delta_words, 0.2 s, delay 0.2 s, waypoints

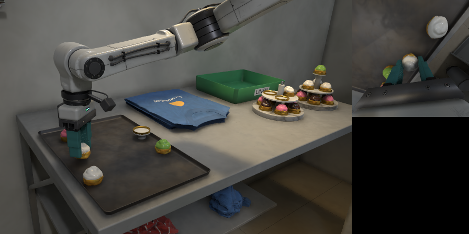R -223 365 697, 0 100 0, -21 0 -98, 41. Base. Camera 410, 2 36 93, 100 -5 0

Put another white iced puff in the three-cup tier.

R right 32 up 22 away 23 close 2 B501499500
